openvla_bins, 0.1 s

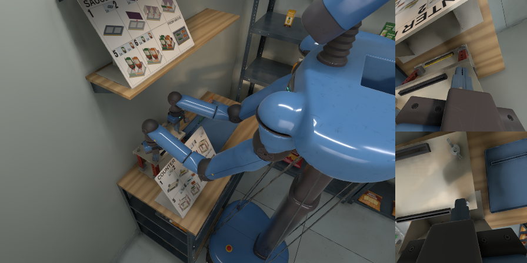R -122 -14 1297, -3 69 73, 57 -58 57, 0. L -216 133 1155, -2 69 73, -93 26 -27, 0. Base. Camera 1984, 2 -69 -73

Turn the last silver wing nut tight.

132 128 127 128 128 128 62 126 126 129 128 128 128 53 128 128 128
